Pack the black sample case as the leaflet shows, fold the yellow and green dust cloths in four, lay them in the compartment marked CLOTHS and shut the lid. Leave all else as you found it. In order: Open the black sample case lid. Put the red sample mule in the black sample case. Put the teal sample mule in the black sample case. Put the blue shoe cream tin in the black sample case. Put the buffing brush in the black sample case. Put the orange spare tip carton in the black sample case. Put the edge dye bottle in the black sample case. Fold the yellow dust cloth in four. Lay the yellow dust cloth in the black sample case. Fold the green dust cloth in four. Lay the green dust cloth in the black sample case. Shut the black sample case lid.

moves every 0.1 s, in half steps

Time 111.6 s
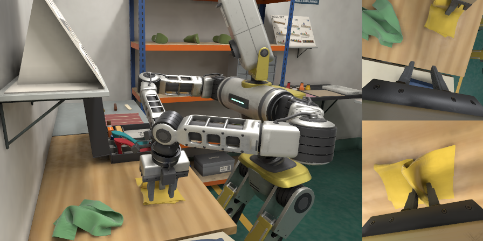C518 R486631475500600500470500595022e468554541 L490604416491596528595500532043e565550383

R497506498
R498510499500500500490
R500508500
R502504501500500500490
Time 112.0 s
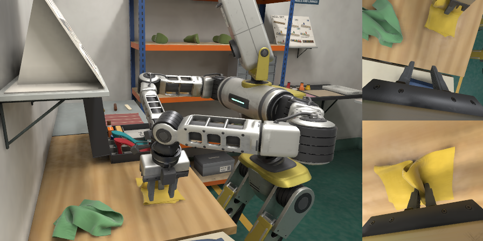C518 R485631474500600500470500595012e468554541 L490604416491596528595500532043e565550383

R503506502500500500494
R503506502500500500494
R503506502
hold
R503504502
R502500501
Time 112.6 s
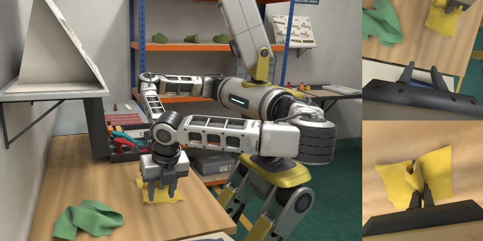C518 R486631474499600500470500595007e468554541 L490604416491596528595500532043e565550383

R502492501
R502484501e501482503
R500474500
R500472500
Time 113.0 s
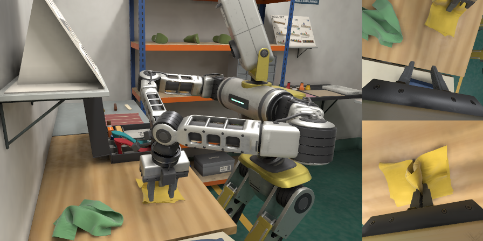C518 R486628475500600500470500595004e469552541 L490604416491596528595500532043e565550383

R500480500
hold
hold
hold
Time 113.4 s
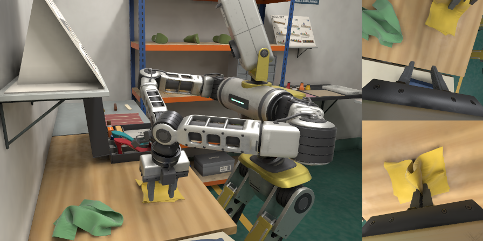C518 R486626475500600500470500595004e469550542 L490604416491596528595500532043e565550383

R500472500
R500442500
R500422500
R499416502
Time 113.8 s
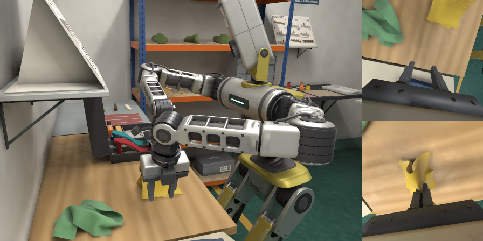C518 R486613475500600500470500595004e469545543 L490604416491596528595500532043e565550383

R497412512
R495414529
R491428560
R487448587
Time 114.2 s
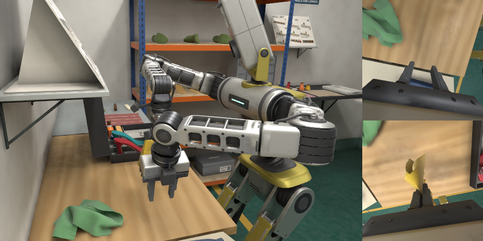C518 R485596484499600500470500595004e470537552 L490604416491596528595500532043e565550383

R484470608
R483486617
R481492621501498498500e528512624
R480494622e539516624
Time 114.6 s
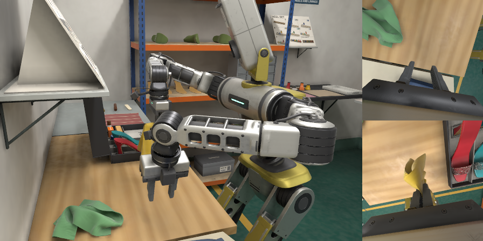C518 R481593505500600499469501595004e474538578 L490604416491596528595500532043e565550383

R480494622
R478496621
R475498619498500499500
R471498619495500497500
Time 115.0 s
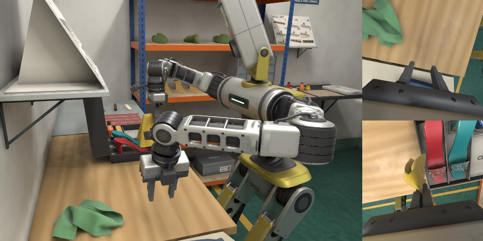C518 R477592531501600498469502595004e487545603 L490604416491596528595500532043e565550383

R469500618493500496500
R464502618492500498500
R463504617490500497500
R461504616490500497500
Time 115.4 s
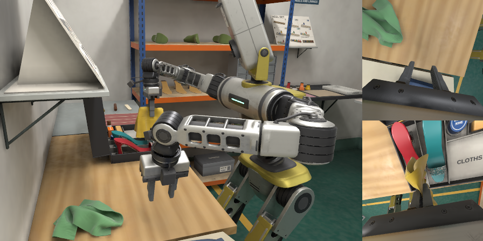C518 R469592560503599490469510595004e506556620 L490604416491596528595500532043e565550383

R461506616490500497500
R460508613489500496500e552534518
R464516602485500494500
R468528588482500494500
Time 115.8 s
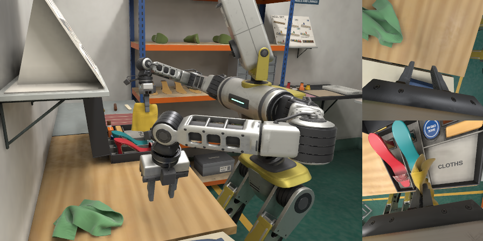C518 R461595582507598479470522593004e517563625 L490604416491596528595500532043e565550383

R479542564481500493500
R485552542478500494500
R486554531476500493500
R489552531475500490500
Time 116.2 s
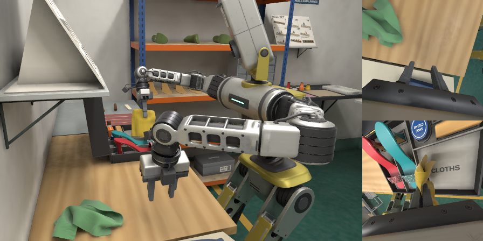C518 R458605591513592463471539587004e521565626 L490604416491596528595500532043e565550383

R488548532475500490500
R488546537476500493500
R487544539476502493500
R486542540479500492500
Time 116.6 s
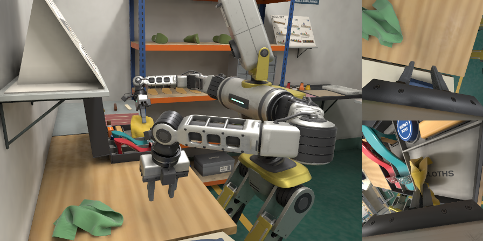C518 R456615599518583447475556579004e519564625 L490604416491596528595500532043e565550383

R485540542481500493500
R485540542481500493500
R488536541482500494500
R489530535488500497500
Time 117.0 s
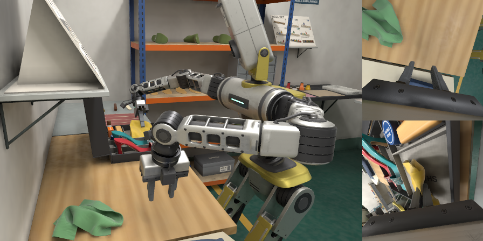C518 R453622607522575437477567571004e507560621 L490604416491596528595500532043e565550383

R492518521494500499500
hold
hold
hold
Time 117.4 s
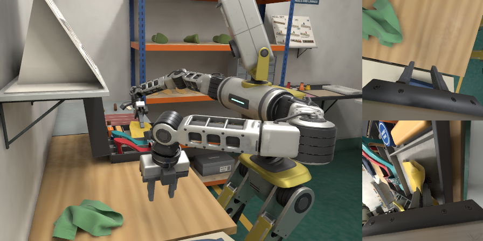C518 R452625610522573435477569569004e502560618 L490604416491596528595500532043e565550383

hold
hold
R500500500500500500516
hold
hold
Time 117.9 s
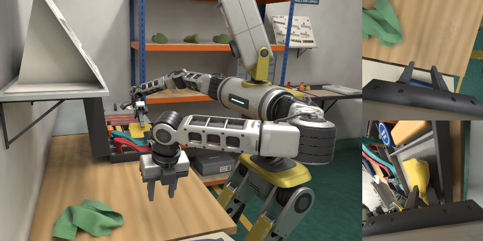C518 R452625610522573435477569569020e502560618 L490604416491596528595500532043e565550383

hold
R497488505
R493466519
R494442515500498500500
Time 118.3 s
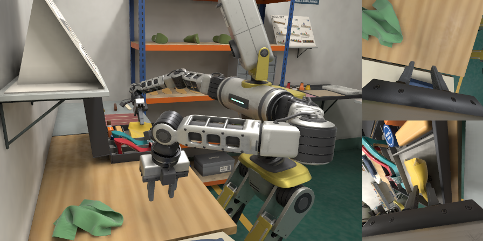C518 R451620612522573435477569569020e501560617 L490604416491596528595500532043e565550383

R500426496502490501500
R507428465504474500500
R512446431512454500500
R515460410516440500500
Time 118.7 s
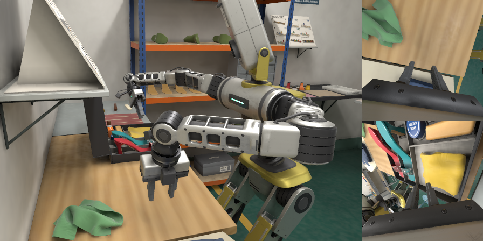C518 R453607602536576447460564565020e504558619 L490604416491596528595500532043e565550383

R516462403515436502500
R514462404514436504503
R513464406513436505500
R510464407512436507500
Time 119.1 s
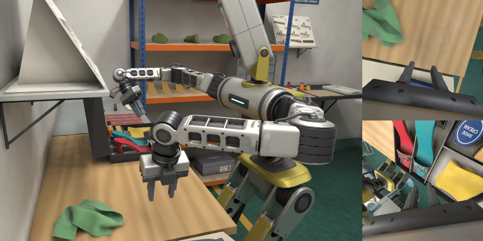C518 R456599582552582478431556546023e498554615 L490604416491596528595500532043e565550383

R508464406512436507500
R508462406511438509500e449456448
R506462406510438510500e454452444
R504462405509438512500e453450434
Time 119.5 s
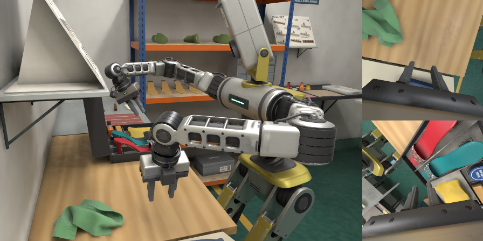C518 R457590562549587510413547512023e487546604 L490604416491596528595500532043e565550383

R500466403508438514500e455450426
R495472400505438515503e461442415
R492482398505438515500e467440405
R484492396505438515500e470452400
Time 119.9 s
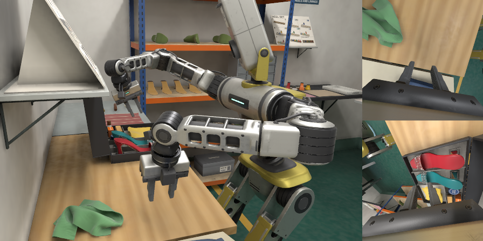C518 R456585540528590533412538473026e479534586 L490604416491596528595500532043e565550383

R478504395503438515500e473472399
R470518395500442516500
R465528397500444516500
R463534396500446516500
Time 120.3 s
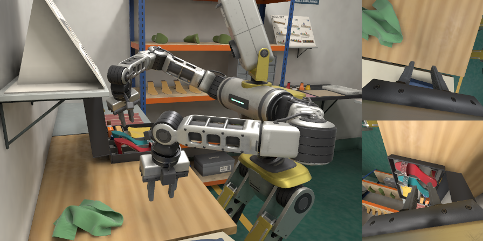C518 R450588520505591541425530441026e473530565 L490604416491596528595500532043e565550383

R463536396498448515500
R462536397495448516500
R460536396494446515500
R461536395492446514503
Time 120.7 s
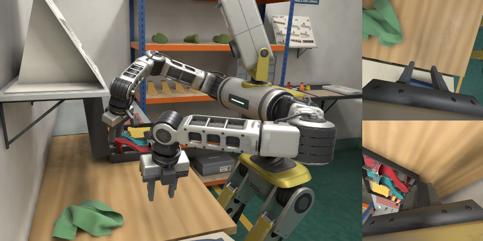C518 R442597495476591535455521413027e472533547 L490604416491596528595500532043e565550383

R461536392492448514500e506518434
R462536393489448515500
R463536391489448515500
R463536391489448512500
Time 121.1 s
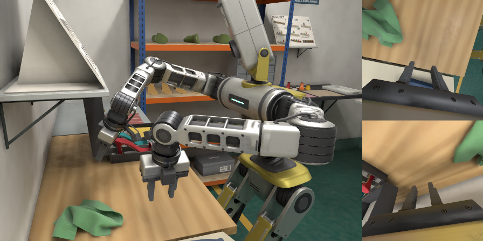C518 R434605471457589516490513401029e473538533 L490604416491596528595500532043e565550383

R464536389487450511500
R464536389485450510500
R467536389486448508500
R469532401487454506500
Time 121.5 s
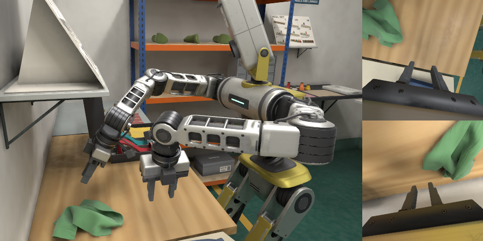C518 R428612447451587490527505404029e476548521 L490604416491596528595500532043e565550383

R476524422488464505500
R482516451491476504500
R489508480495490501500
hold
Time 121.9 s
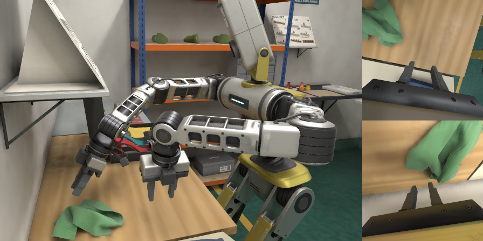C518 R425615438452585479541501409029e478555515 L490604416491596528595500532043e565550383

hold
hold
hold
hold
R503520499500504500500
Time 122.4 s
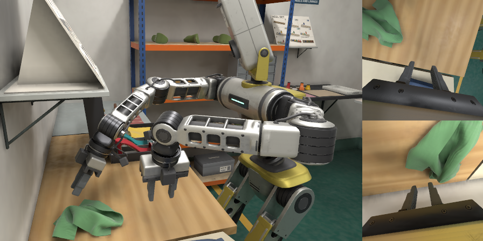C518 R425615439452585479540500408029e478555516 L490604416491596528595500532043e565550383

R505542499500508500500
R505556499500508500500
R503552499500508500500
R503544499
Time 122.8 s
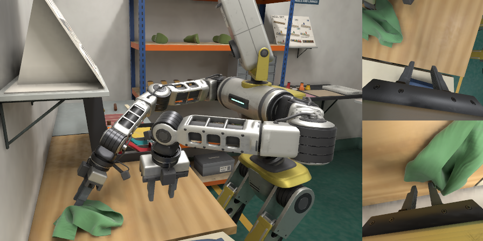C518 R426627438451585482535500406029e480560513 L490604416491596528595500532043e565550383

R503534499500502500500
R500520500
R500512500500500500494
hold
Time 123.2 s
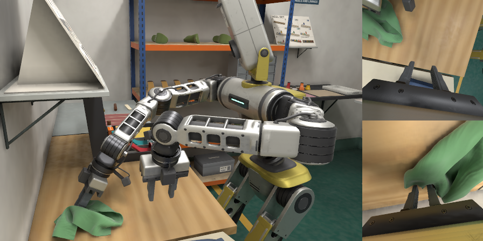C518 R426630438451585482534500406023e481564512 L490604416491596528595500532043e565550383

R498504499500500500492
hold
R498504499501500498494
R496504500
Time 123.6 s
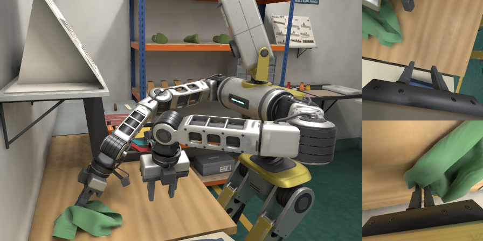C518 R426630438451585482534500406008e481564511 L490604416491596528595500532043e565550383

R496504500500500500495
hold
R497504501
hold
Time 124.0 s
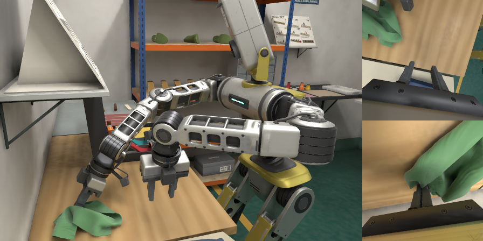C518 R425630438450585482534500406002e482564511 L490604416491596528595500532043e565550383

hold
hold
R502480504501504498500
R507458508501510494500
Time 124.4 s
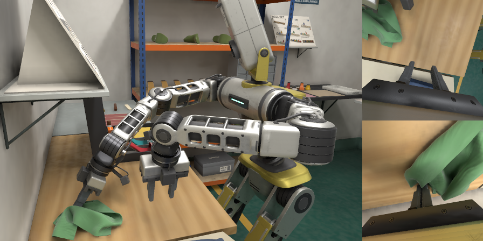C518 R425629438451585483533500406002e481563511 L490604416491596528595500532043e565550383

R516448525504528486500
R530454540505544475500
R539456545505554471500
R540456546502556469500
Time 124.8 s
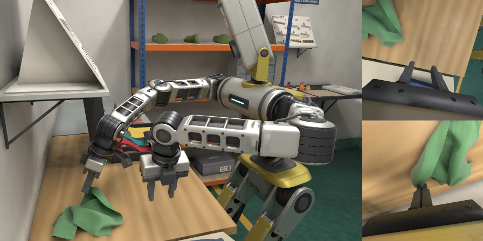C518 R432618446464593499500500400002e481556512 L490604416491596528595500532043e565550383

R541460545499556469500
R539466545496556470500
R540474544492556470500
R539482541489556471500
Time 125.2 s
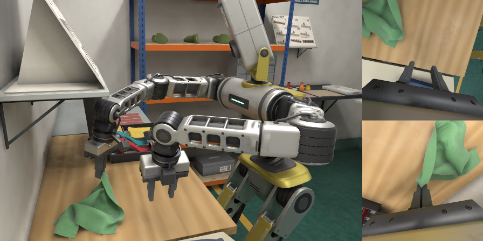C518 R440611455486599505460499408002e478552517 L490604416491596528595500532043e565550383

R540488539487556474500
R539492536484556475500
R537492535481556477500e470492580
R536494534480554479500
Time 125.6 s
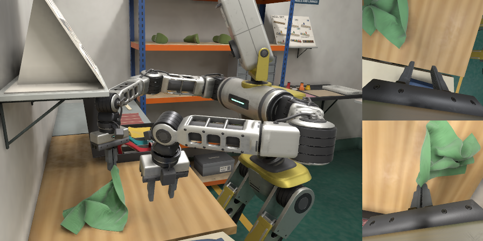C518 R447609462502600496430499429002e471550532 L490604416491596528595500532043e565550383

R531492530480548482500
R525494524483540486500
R515498513489524491500
hold
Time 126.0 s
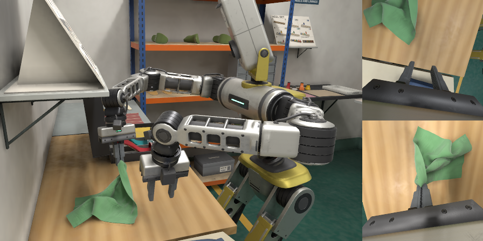C518 R453608468510598482412500452002e468550546 L490604416491596528595500532043e565550383

hold
hold
hold
hold
L481510510498510499500
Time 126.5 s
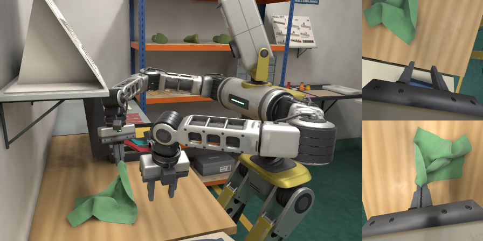C518 R453608467510598482412500452002e468550546 L489604416491596528595500532043e565550383

L459522523496522500500
L439534534494530499500
L430538538494536499497e409510547
L426542540491540499500e403508560
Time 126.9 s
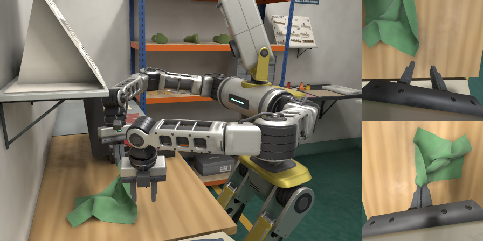C518 R453608467510598482412500452002e468550546 L478610422497597526599499512040e549552390

L426542540490538501500e412516565
L433546535492532502500
R500498500500502500500 L447552527495526501500
L470556515497516501500
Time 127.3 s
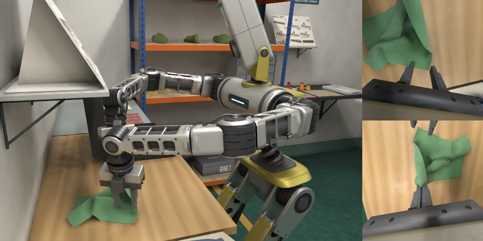C518 R453608467510598482412500452002e468550546 L463622430504598520599499486040e533557404

L488554505
L498544499
L501532498
L500520500
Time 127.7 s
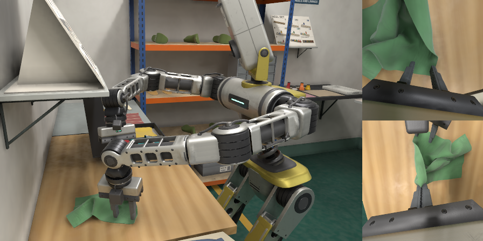C518 R453608467510598482412500452002e468550546 L463630430503598520599500485040e531562406

L498512499499500502491
hold
L502504497500500500490
L500504496
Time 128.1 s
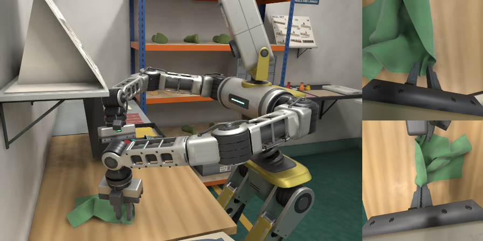C518 R453608467510598482412500452002e468550546 L463631430503598520599500485021e531563406

L500504496500500500490
L500504496
L500504496500500500495
L501504494500498500495
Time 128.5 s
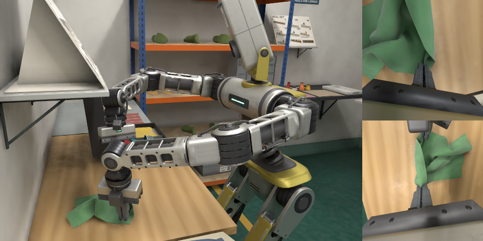C518 R453608467510598482412500452002e468550546 L462631430502598520599501484003e531563406

hold
hold
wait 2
R499496502499500502500 L501478498
R498488503498500503500 L501450498501496503500
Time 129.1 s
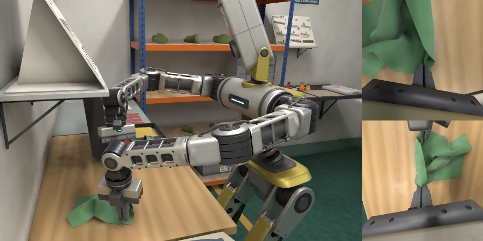C518 R453608467509598482412500452002e468550547 L463630429502598520599501485003e531562406

R495466509496504507500 L499424502501488510500
R492446514495506513500 L500412504501482514500
R491438516493508517500 L499406506502480517500
R490438517493508517500 L499406506502480517500
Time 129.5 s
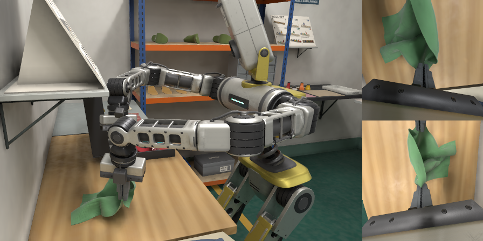C518 R452598470500598478411490456002e468544552 L462612430491598520599510496003e537553400

R490438517494508515500 L497408505500480516500e528446484
R492438518494508515500 L499410506500480516500e529448486
R490440522493508517500 L501412505499478518500
R488444525493508517500 L500414507498478520500
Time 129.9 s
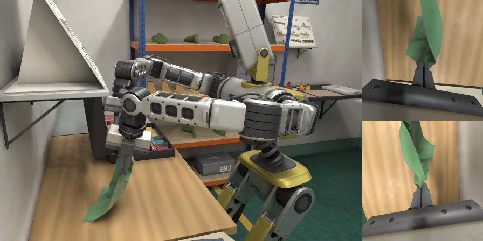C518 R449585474487595473410477462002e470538559 L462592431475595517597523512003e543543396

R486450531493508517500 L500418507496478519500
R485454533493508517500 L502424508497478517500
R486460531495506516500 L502434508495480516500
R489468526496506514500 L501446505496484514500
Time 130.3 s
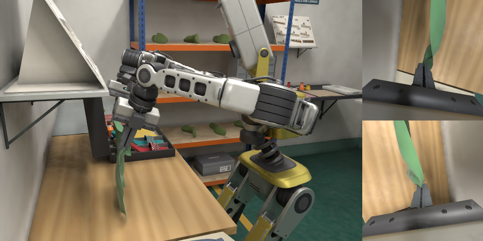C518 R447575481474592470412465468002e472534568 L463576433461591509590536526003e548535395

R494480515e508486518 L501470503499490506500
L500490500
R498500499500500500500 L500500500500500500500
hold
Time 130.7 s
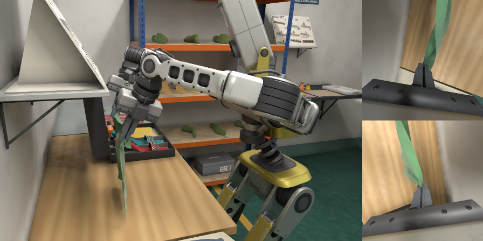C518 R446572483470590469413461470002e473532570 L463572433457590507587539530003e549533395

hold
hold
hold
hold
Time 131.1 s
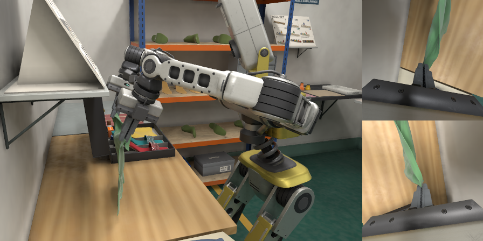C518 R446572483470590469413461470002e473533570 L463572433457590507587539529003e549533395

hold
hold
hold
hold
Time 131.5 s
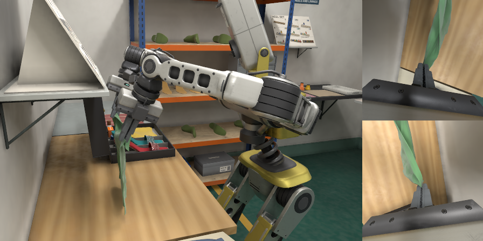C518 R446572483470590469413461470002e473533570 L463572433457590507587539529003e549533395

hold
hold
hold
hold
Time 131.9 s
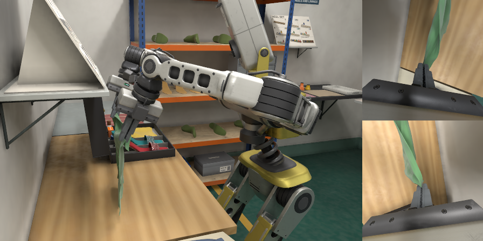C518 R446572483470590469413461470002e473533570 L463572433457590507587539529003e549533395

hold
hold
hold
hold
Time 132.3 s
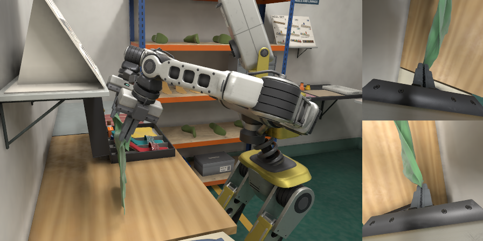C518 R446572483470590469413461470002e473533570 L463572433457590507587539529003e549533395

hold
hold
hold
hold
